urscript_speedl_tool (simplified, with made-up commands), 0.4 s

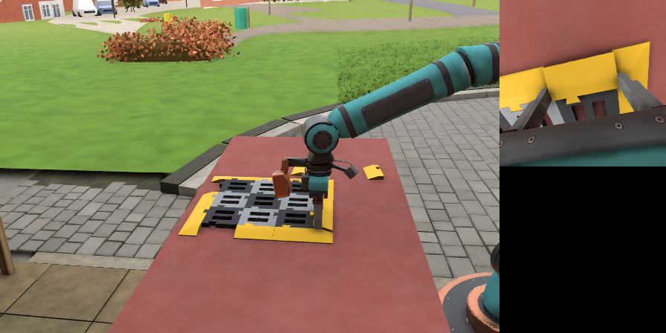R 162 578 1104, 1 100 0, -17 0 -99, 99. Base. Camera 1407, -1 37 93, 100 4 0

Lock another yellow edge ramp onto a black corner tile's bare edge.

speedl(in_tool([0.002, -0.001, 0.007, 0.01, -0.01, 0.00]), a=5)
rq_move(51)
set_base([0.000, 0.000, 0.000])
